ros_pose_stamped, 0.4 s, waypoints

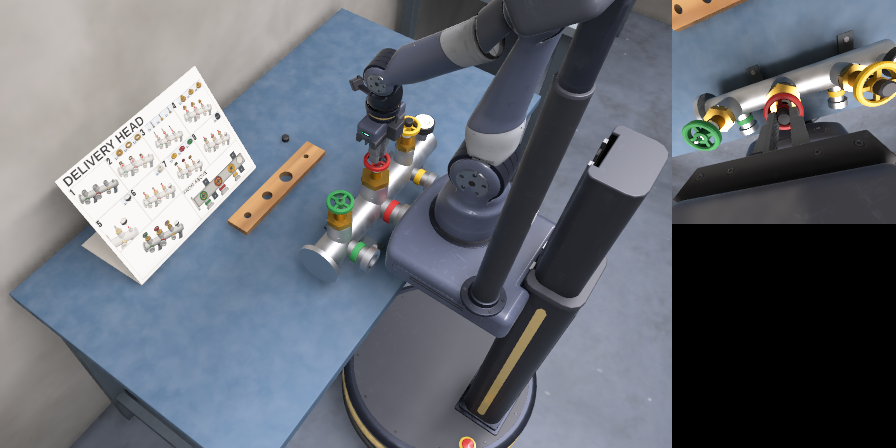R 283 22 1031, 0 0 -100, 0 -100 0, 18. Base. Camera -166 812 2026, 33 -48 -81, -81 -59 2
pose: {position: {x: 0.2827, y: 0.0217, z: 1.0305}, orientation: {x: 1.000, y: 0.001, z: 0.001, w: 0.001}}
gripper: {position: 0.0183}
base: {forward: 0.0000, left: 0.0000, turn_left: 0.000}

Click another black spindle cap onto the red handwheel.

pose: {position: {x: 0.2833, y: 0.0215, z: 1.0303}, orientation: {x: 1.000, y: 0.001, z: 0.001, w: 0.002}}
gripper: {position: 0.0323}
base: {forward: 0.0001, left: -0.0001, turn_left: 0.000}
